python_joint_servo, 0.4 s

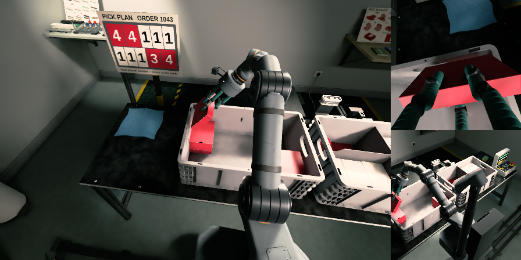R joints -15 12 47 62 12 88 24, 672 241 304, -2 58 -81, 85 43 29, 45. Torso joints 740. Base. Head 10 49. Camera 17 182 871, 65 12 -75, 17 -98 0
arm.servo_j([-0.270, 0.213, 0.825, 1.076, 0.204, 1.534, 0.422])
arm.gripper.move(0.045)
torso.move(0.740)
base.move(0.000, 0.000, 0.000)
head.move(0.175, 0.848)

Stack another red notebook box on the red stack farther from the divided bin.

arm.servo_j([-0.301, 0.240, 0.924, 1.135, 0.298, 1.372, 0.382])
arm.gripper.move(0.014)
